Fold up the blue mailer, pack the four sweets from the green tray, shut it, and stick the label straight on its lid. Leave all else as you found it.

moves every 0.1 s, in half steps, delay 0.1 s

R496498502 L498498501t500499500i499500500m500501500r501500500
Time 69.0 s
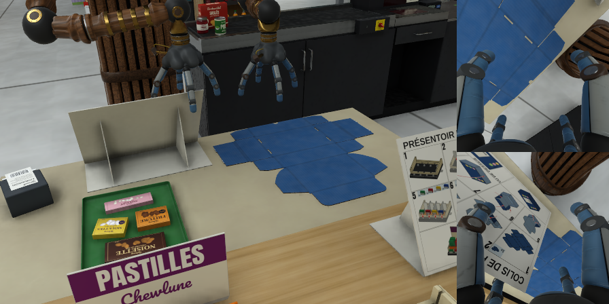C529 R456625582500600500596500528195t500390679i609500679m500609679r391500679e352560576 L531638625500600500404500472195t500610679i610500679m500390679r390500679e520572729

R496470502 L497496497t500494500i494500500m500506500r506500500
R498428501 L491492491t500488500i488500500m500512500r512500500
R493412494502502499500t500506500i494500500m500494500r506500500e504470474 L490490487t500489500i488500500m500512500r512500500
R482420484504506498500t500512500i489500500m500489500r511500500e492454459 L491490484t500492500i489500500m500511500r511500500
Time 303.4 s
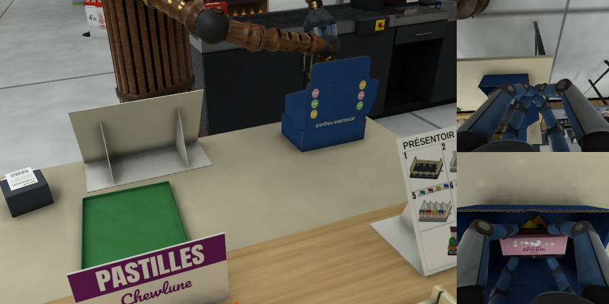C529 R580666605500600500589500455093t500446678i554500679m501558679r440499679e481568580 L595622678516590459550528582005t500515675i508503674m500491674r492503674e563528804

Rm499497500r504501500 Lt500486490i477499483m500523483r523499483
Lt500491495i485498490m500515490r515499490
Rm498497500r504501499 Lt500497498i493498496m500507496r507500496
Rm498497500 Lt500503501i501498501m500498501r498500501
Rm498497500 Lt500504501i504499502m500496502r496501502
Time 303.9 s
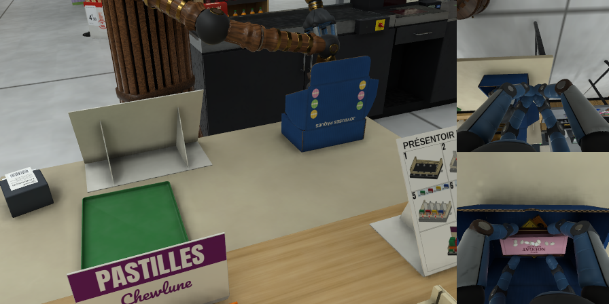C529 R580666605500600500589500455091t500446678i554500679m500556679r444500679e481568580 L595622678516590459550528582007t500516675i508503675m500490675r492503675e563528804

Rm499497500 Lt500503501
Rm499497500r502500500 Lt500498499i496499498m500505497r504500498
Lt500484491i477499484m500524484r522499485
Lt500473482i463499469m500537469r536499470
Rm500498500 Lt500475483i465499470m500535470r535499470
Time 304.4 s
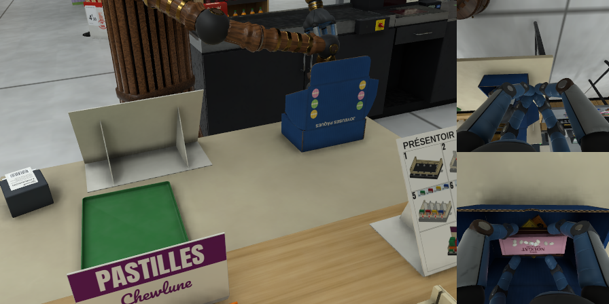C529 R580666605500600500589500455089t500446678i554500679m500554679r446500678e481568580 L595622678516590459550528582007t500517675i508503675m500490675r492503675e563528804

R494484501 L499490487t500482488i473499478m500527478r527499478
R492446502500500500500 L501468458501500502500t500488492i481499486m500519486r520498486
R478424501497500497500t500495501i505500500m500506500r494500501e488466464 L501450436503500501500t500494496i489500492m500511492r512498492
R449442499493498494500t500494501i506500500e466474445 L503446428503500501500t500500499i497500498m499503498r503498498
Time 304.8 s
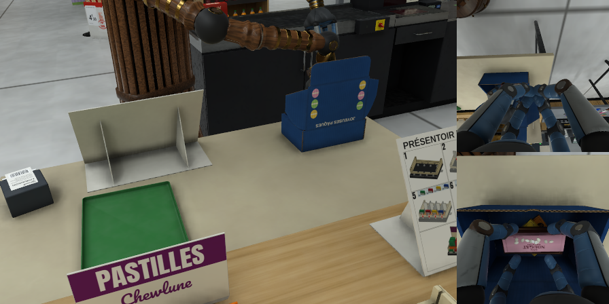C529 R579661605500600500589499455087t500446678i554500679m500553679r447500678e480566578 L596619674516590459550528582004t500515675i507503674m500491674r493503674e566527801

R424466502490496492500t500495500e449488437 L503448430503500501500t500505502i504501502m499496502r496499502
R408480505489498490500r497500500e440496437 L502448431503500501500i504501502
R399486504486498489500 L501450429t500502501m500498501
R395486497483496488500 L503452428501498502500t500488494i485499490m500515490r515499490
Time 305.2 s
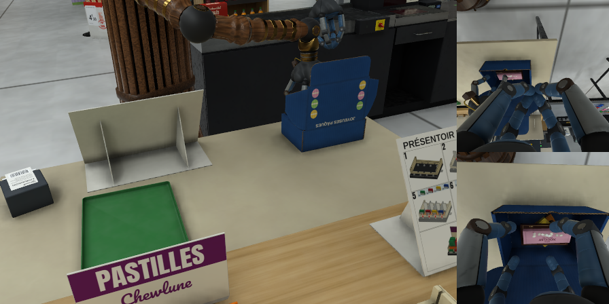C529 R565652605508599492590490457099t500440679i559500679m500559679r441500679e469562563 L597608658515591462549527583013t500520676i510503676m499487676r489503676e577520787

R397484490483496488500 L501454425t500476485i468499475m500532475r531499475
R398484483483496488500e434488451 L501458420503500501500t500472481i462499467m500538467r537499467e541476416
R398482474481496487500e433482454 L498464419503500501500t500480486i470499476m500530476r529499476e535476409
R403480465480496485500e432482456 L495470417503500501500t500486491i477499484m500522484r522500484e534484410
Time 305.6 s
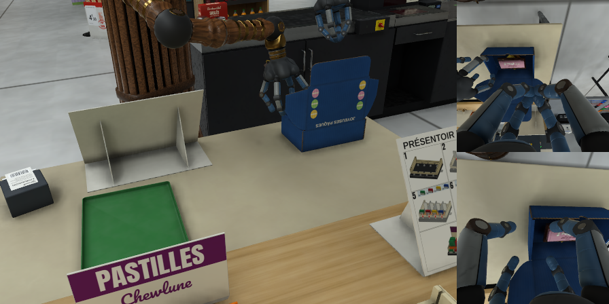C529 R546649604518597481589476461099t500440679i560500679m500559679r440500679e452561550 L597599644514592463548527583004t500514674i507503674m500491674r493503674e586515770

R410480457479496483500e431482459 L492474416503500501500t500492494i485499490m501514490r514500490e533492408
R425478446479496483500e432476463 L494478415t500498498i493498496m501506496r506501496e527494406
R442476436477496484500e435472468 L491484414501500502500t500503501i502498501m501498501r497501501e520496403
R462474423476496482500e438470471 L491486412503498501500t500504502i504499503m501496503r495501503
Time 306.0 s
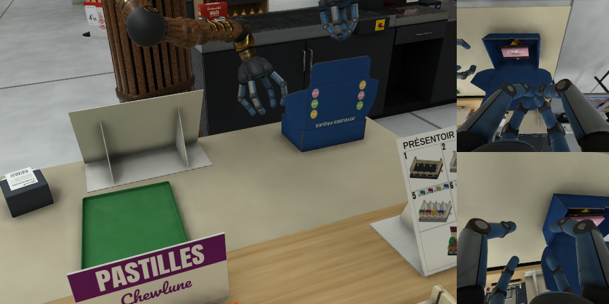C529 R525643593533588466585457470099t500440679i560500679m500559679r440500679e435557540 L597593623512593465548525584006t500516675i508503674m500490674r492503674e592512751

R478472413476494482500e437466472 L490488410503498501500i503499502m501497502r496501502
R493468408476494482500e446466478 L486490412501500502500t500496498i494499497m501506496r505501497
R506464412478496481500e458466484 L482494413t500483490i476499483m500525483r524499484
R522458418478496481500e470466487 L475502417500500500500t500472482i463499468m500538468r538499469
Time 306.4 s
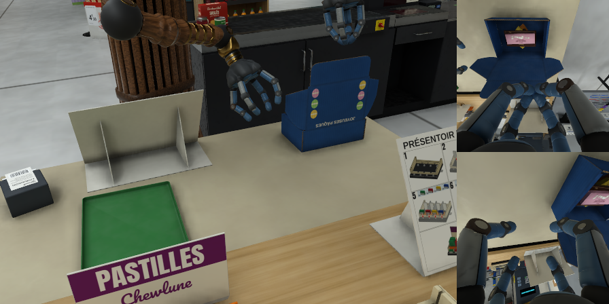C529 R521636573546575453579441483099t500440679i560500679m500559679r440500679e422549534 L595590603510594467547524585012t500519676i510502676m500487676r489504676e595511730

R530456427479496483500e481472491 L470508424t500479486i470499475m501530476r530499476
R520472458489498490500e492486497 L479506455t500486491i478499483m501522484r522499484
L492500488t500492495i486500490m500514491r514499491
R499496503 Lt500498498i494500496m500506497r506498497
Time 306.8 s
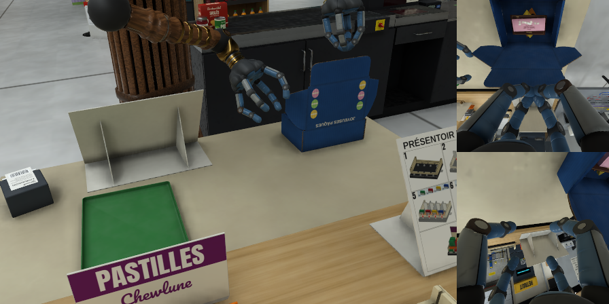C529 R526629558555563446572431493099t500440679i560500679m500559679r440500679e417543532 L590592587510594468547524585004t500514674i507502674m500491674r492503674e595512713

Lt500504502i503500502m500497502r497498502
Lt500504501i504500502m499496502r496498502
Lt500503501r497498502
R498502501 L499500498t500495498i493500496m499507496r506499497
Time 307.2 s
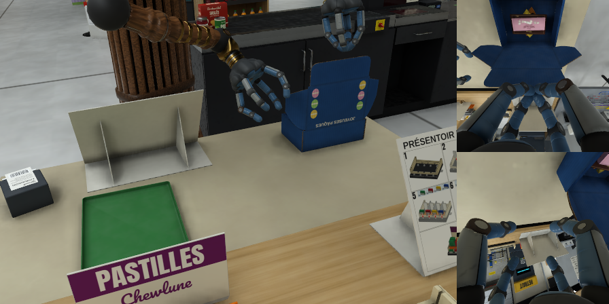C529 R526628558555563445572431493099t500440679i560500679m500559679r440500679e416543532 L590591587510594467547524585010t500518676i509503676m500488676r490503675e595512714

R498502501 L499500498t500482490i475499483m500525483r524499483
Lt500472482i462499468m500538468r537499468
Lt500476484i465499471m500535471r534499471
Lt500483488i473499479m500527479r526499479
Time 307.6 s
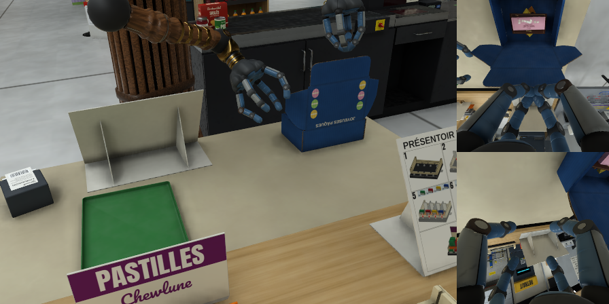C529 R527629558555563445572431493099t500440679i560500679m500559679r440500679e417543532 L591592587510594467547524585005t500515675i507502674m499490674r492502674e595512713

Lt500489492i481499486m500519486r519500486
Lt500495497i489498493m500511493r511500493
L498498501t500501500i497499499m499503499r502500499
Lt500505502i504499502m499497502r496501502
hold
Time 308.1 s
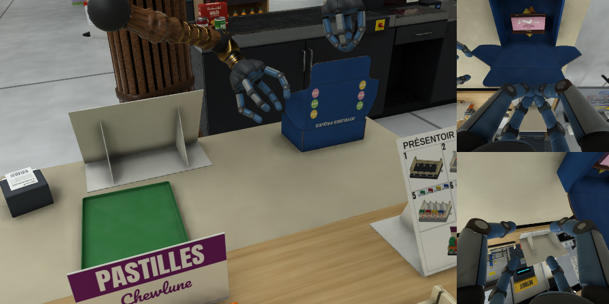C529 R527629558555563445572431493099t500440679i560500679m500559679r440500679e417543532 L591592587510594467547524585008t500516676i508502675m499489675r490502675e595512713

hold
Lt500490495i486499492m500515491r514499492
Lt500477486i469499476m501532476r531499477
Lt500472480i461499466m501539466r538499466
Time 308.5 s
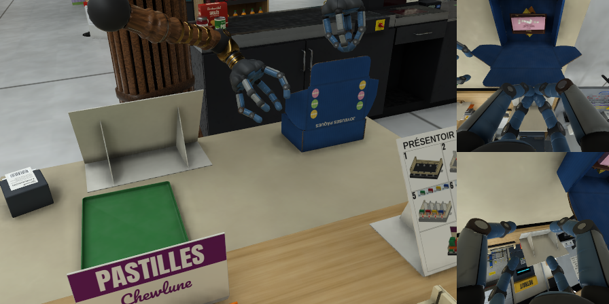C529 R527629558555563445572431493099t500440679i560500679m500559679r440500679e417543532 L591592587510594467547524585006t500516675i507502675m498490675r491503675e595512713

Lt500479486i469499474m501532474r531499474
Lt500485490i476500482m500524482r524499482
Lt500491494i484500489m501517489r516498489
Lt500497498i492501495m501508495r508498495
Lt500503501i501501500m502500500r499499500
Lt500504502i504501502m502497502r496499502
hold
Lt500499499i498500499m501502498r502499499
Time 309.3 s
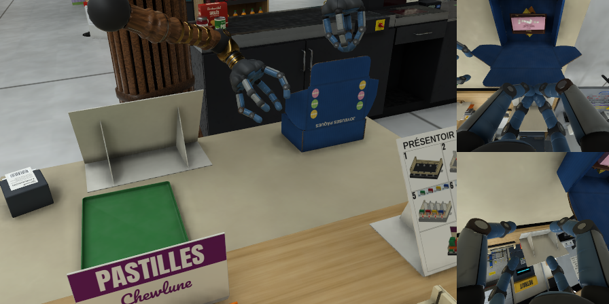C529 R527629558555563445572431493099t500440679i560500679m500559679r440500679e417543532 L591592587510594467547524585009t500517676i508502675m498489676r490503675e595512713

Lt500485491i479499486m500522485r521499486
Lt500474482i465499470m500536470r536499471
Lt500474482i465499468m500536468r536499469
Lt500481487i472500477m500528477r528499478
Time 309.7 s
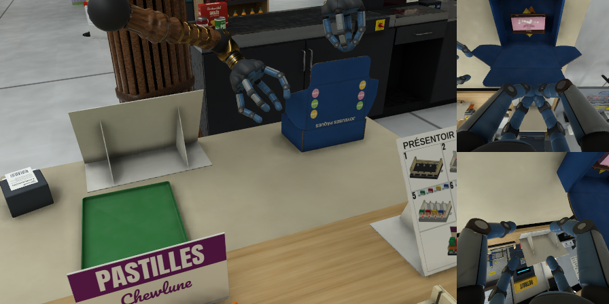C529 R527629558555563445572431493099t500440679i560500679m500559679r440500679e417543532 L591592587510594467547524585005t500515675i507503675m499491674r492503674e595512713

Lt500487492i480500485m499520485r520500485
Lt500493496i488501492m499512492r513500492
Lt500499499i496501497m499504497r504500497
Lt500505502i504500502m499496502r496501502
Li504500502
hold
Lt500491496i488499493m500513493r512499493
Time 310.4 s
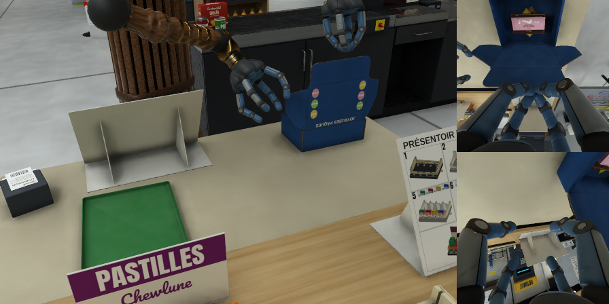C529 R527629558555563445572431493099t500440679i560500679m500559679r440500679e417543532 L591592587510594467547524585011t500519676i509503675m499488675r489503675e595512713

Lt500478487i470499479m500530479r529499479
Lt500473482i463499469m500537469r537499470
Lt500481487i472499478m500528478r528499478
Lt500487492i480500486m501520486r520499486
Lt500493495i488500492m501512492r512499492
Lt500499499i496500498m502504498r504499498
Lt500504501i504501502m502496502r497500502
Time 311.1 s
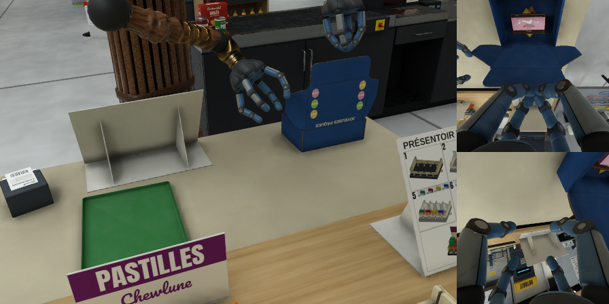C529 R527629558555563445572431493099t500440679i560500679m500559679r440500679e417543532 L591592587510594467547524585006t500516675i507503675m498491674r491504674e595512713

Lr497500502
hold
Lt500497499i496499498m501504498r503499498
Lt500484492i478499486m500523486r522498486
Lt500473483i464499471m500537471r536498471
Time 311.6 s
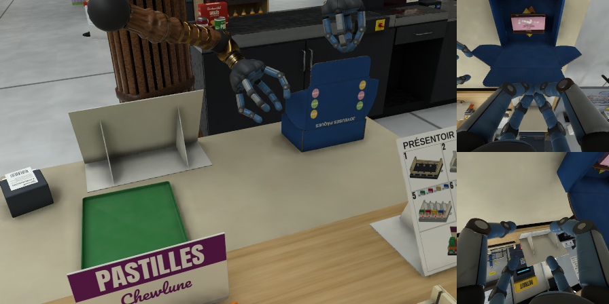C529 R527629558555563445572431493099t500440679i560500679m500559679r440500679e417543532 L591592587510594467547524585012t500519676i510503676m500488676r489504676e595512713

Lt500474483i465499470m500536470r535499471
Lt500481488i472500478m500528478r528499479
Lt500488492i480500485m499520486r520500486
Lt500493496i488501492m499512492r512500493
L497500503t500499499i496500498m499503498r504501498
L496506506t500504501i503500502m499496502r497501502
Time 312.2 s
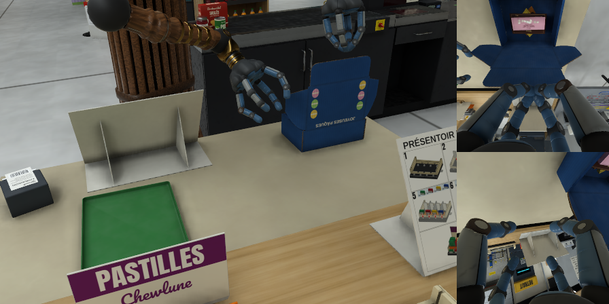C529 R527629558555563445572431493099t500440679i560500679m500559679r440500679e417543532 L591592587510594467547524585006t500516676i508503675m500491675r492503675e595512713

L496512506i503499501m499497501r497500501
L497516503r498500501
L497518499t500495498i494499497m500507497r506499497
L498518496t500482490i476499484m500525484r524499484
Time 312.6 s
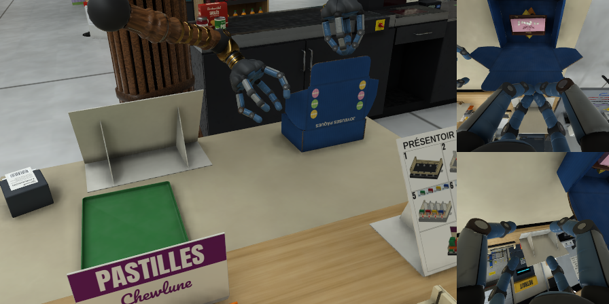C529 R527628558555563445572431493099t500440679i560500679m500559679r440500679e417543532 L591594588510594467547524585013t500520677i510503676m499487676r489504676e595514714

L496516502t500473482i463499469m500538469r537499469
L491510519t500477485i468499474m500533474r532499474
L487504534t500484490i476499482m501524482r524499482
L485502540t500490494i484500489m501516489r516500489e502496528
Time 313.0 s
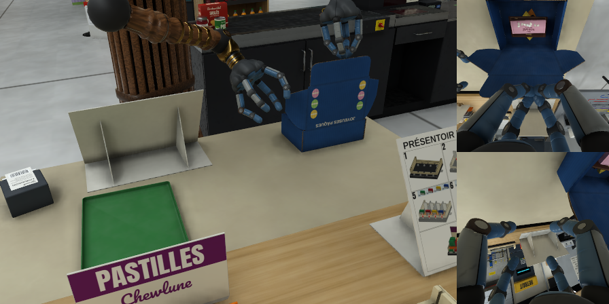C529 R527629558555563445572431493099t500440679i560500679m500559679r440500679e417543532 L590598590510594467547524585004t500515675i507503675m499492675r492504675e595516715

L486506537t500496497i492500495m501508495r508500495
L488508532t500502500i501501500m502499500r499500500
L488512527t500503501i503501501m502497501r497500501
L489516525t500502501
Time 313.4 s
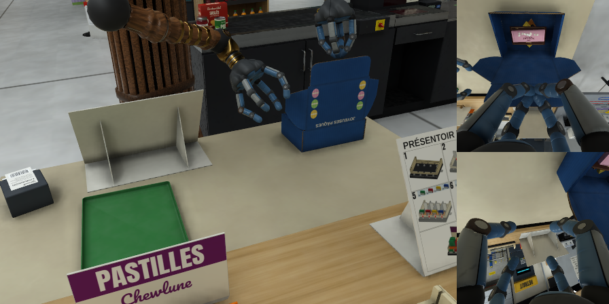C529 R526628558555563445572431493099t500440679i560500679m500559679r440500679e417543532 L587600597511594467547524585009t500518676i509503676m499489676r491504676e596516722

L491518524i501500501
L489518525t500489494i485499491m500516491r515499491
L487522526t500477486i469499477m500532477r531499477
L489526525t500473482i464499469m500537469r536499470e501512511
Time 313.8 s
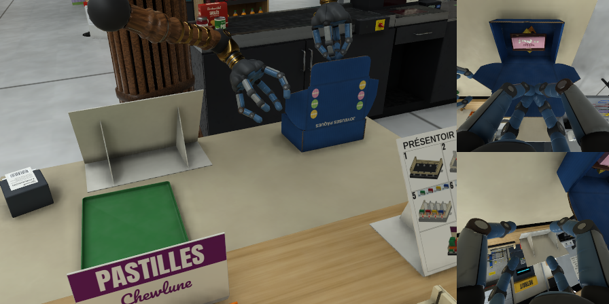C529 R527629558555563445572431493099t500440679i560500679m500559679r440500679e417543532 L586604602510594467547524585009t500518676i509503676m500489676r491503675e596518726

L492532521t500481488i472499478m500528478r528499479e501516506
L494536516t500487492i479500485m500520486r520500486e501518502
L493538510t500493495i487500492m499512492r512500492e502524499
L495538504t500499499i496500498m499504498r503500498
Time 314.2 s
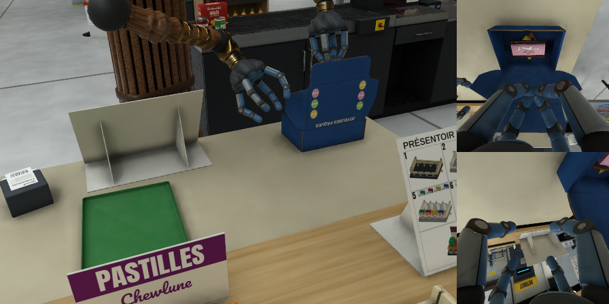C529 R527629558555563445572431493099t500440679i560500679m500559679r440500679e417544532 L584613607510594467547525585004t500516676i507504675m500491675r492503675e596521730

L498538496t500503501i503501502m499497502r497501502
L499538489t500503501i503500501m499497501
L501536484
L506532480t500496498i495500497m499506497r505500497
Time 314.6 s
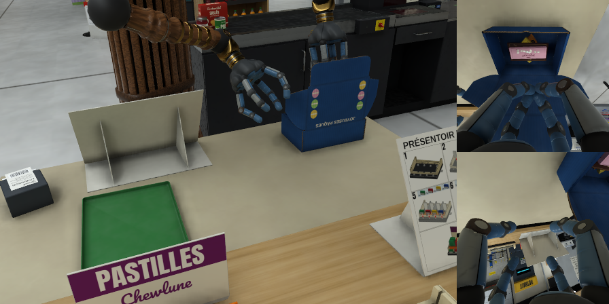C529 R527629558555563445572431493099t500440679i560500679m500559679r440500679e417543532 L584620606510594467547524585011t500519677i510504677m500488677r490504676e596527728

L504522480t500483490i477500484m500525484r523499484
L499510489t500473481i464500469m500538469r536499469
Lt500477485i468500474m500532474r531499474
Lt500484489i476499482m500523482r523499482
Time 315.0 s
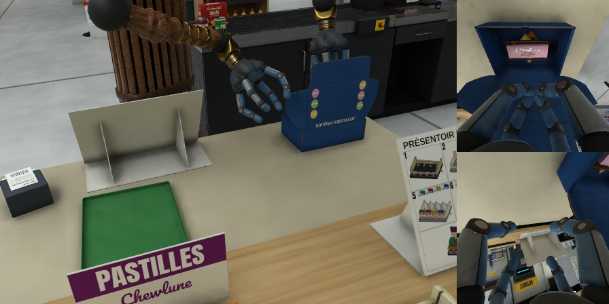C529 R527629558555563445572431493099t500440679i560500679m500559679r440500679e417543532 L586626602510594467547524585003t500516675i507504674m499493674r493505674e596531724

Lt500490494i484499489m501515489r515500489
Lt500496497i493498495m501507495r507500495
Lt500502501i501499501m501498501r499500501
Lt500503501i503499502m501497502r497499502
L495492513t500505502i506499503m501494503r493500503e501490506
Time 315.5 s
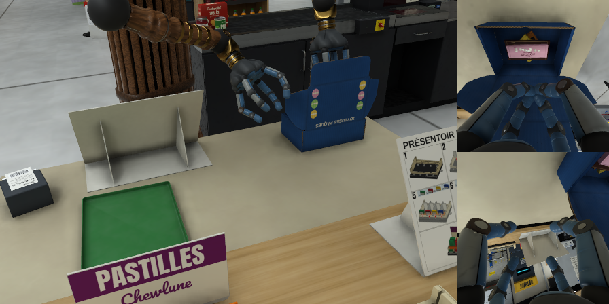C529 R527628558555563445572431493099t500440679i560500679m500559679r440500679e417543532 L586626602510594467547524585007t500518676i508504675m499491675r491505675e596531724

L492482536t500519503i524499505m501477505r476500505e500482524
L498476554t500535503i544499504m501457504r457499504e499482547
L511478559496502502500t500533501i543499501m500456501r456498501e497490561
L537484553492502502500t500524499i532499499m500468499r468498499e493500571
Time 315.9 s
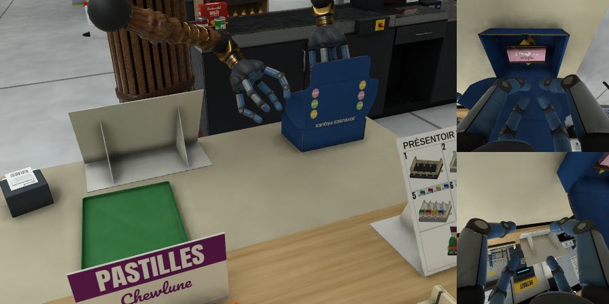C529 R526629558555563445572431493099t500440679i560500679m500559679r440500679e417544532 L585623609511594467547524585050t500539680i530503680m500469680r469504680e596528731

L565496545488504503500t500511499i516499498m500485498r485498498e489516573
L586506540485506505500t500504499e487524572
L597508535483506506500i502499500
L600508531480508505500t500499500i500499500m499500500r500499500
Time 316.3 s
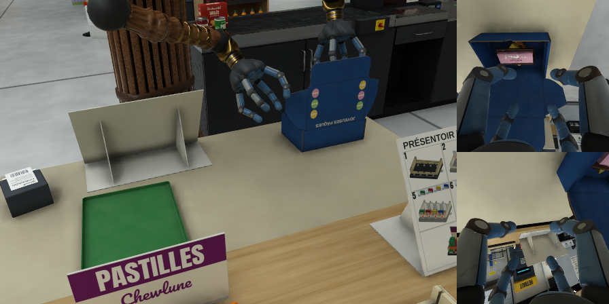C529 R527628558555563445572431493099t500440679i560500679m500559679r440500679e416544532 L599622619507591459549532581103t500562679i561502679m500439679r439502679e594529748

L600506522480508505500m500501500
L601508515478508505500i499499500m500501500r501499500e486568522
L602510506476508505500t500499500e487576506
L599512495476508505500e489586485
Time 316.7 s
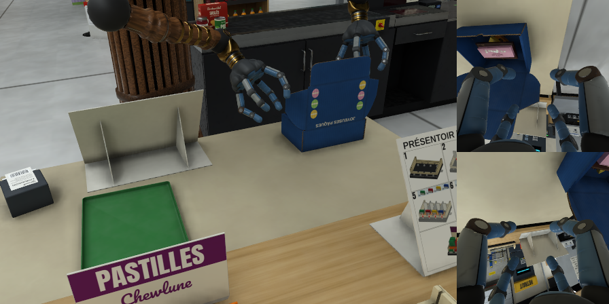C529 R527628558555563445572431493099t500440679i560500679m500559679r440500679e416544532 L622623623500584446552547572102t500561679i561501679m500439679r439501679e590541759

L586512476476508505500i499500500m500501500e492588459
L572512456477506504500e499576435
L556512435479506503500e502562413
L543510417481506502500e505550395
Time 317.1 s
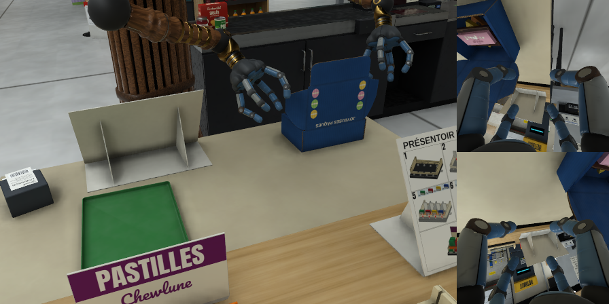C529 R527628558555563445572431493099t500440679i560500679m500559679r440500679e416543532 L642626618492572432553561559101t500560679i560500679m500440679r439500679e588559752

L535510403483504501500e504540379
L522508418487502501500e500528394
L507502457e498512444
Le501502482
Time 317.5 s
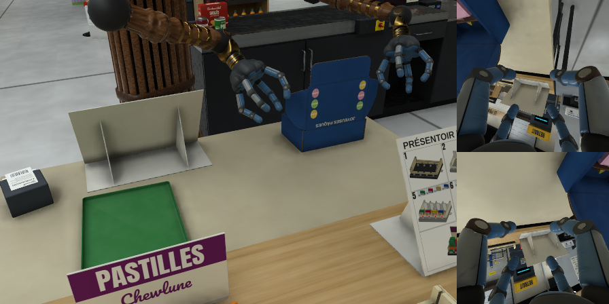C529 R527629558555563445572431493099t500440679i560500679m500559679r440500679e416544532 L651629599486563423553570548101t500560679i560500679m500440679r439500679e589567729

hold
L494496501499500498500
hold
hold
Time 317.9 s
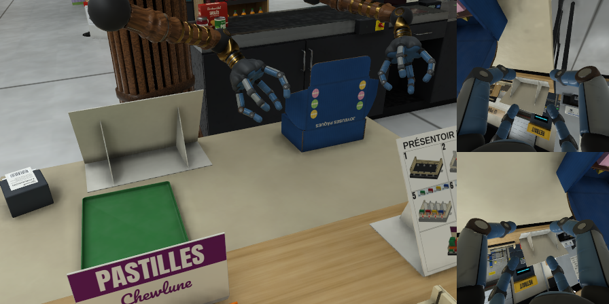C529 R527628558555563445572431493099t500440679i560500679m500559679r440500679e417544532 L651628599487562423554570547101t500560679i560500679m500440679r439500679e589568729

hold
L496496500
L493494499
hold
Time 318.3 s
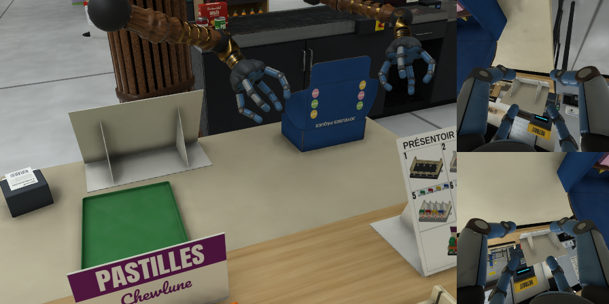C529 R527629558555563445572431493099t500440679i560500679m500559679r440500679e416544532 L651629598487562423554570547101t500560679i560500679m500440679r439500679e589568729

hold
hold
L487450506512496497500t500495500i495500500m500505500r505500500
L476404511523492494500e529398531
